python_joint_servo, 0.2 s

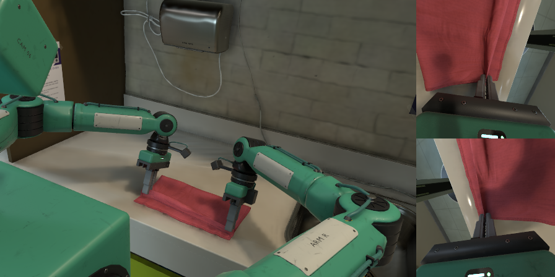R joints 87 26 -95 78 106 -96 -35, 608 -127 25, -37 1 -93, 93 -4 -37, 3. L joints 88 26 -95 73 104 -98 -45, 632 158 24, -36 2 -93, -93 4 36, 3. Torso joints 594. Camera -79 -339 606, 83 36 -42, 43 -90 8
right.servo_j([1.518, 0.456, -1.649, 1.362, 1.846, -1.679, -0.615])
right.gripper.move(0.003)
left.servo_j([1.528, 0.459, -1.667, 1.279, 1.819, -1.714, -0.787])
left.gripper.move(0.003)
torso.move(0.594)

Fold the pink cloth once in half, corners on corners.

right.servo_j([1.531, 0.501, -1.657, 1.480, 1.735, -1.581, -0.552])
right.gripper.move(0.004)
left.servo_j([1.537, 0.512, -1.665, 1.403, 1.720, -1.604, -0.725])
left.gripper.move(0.005)
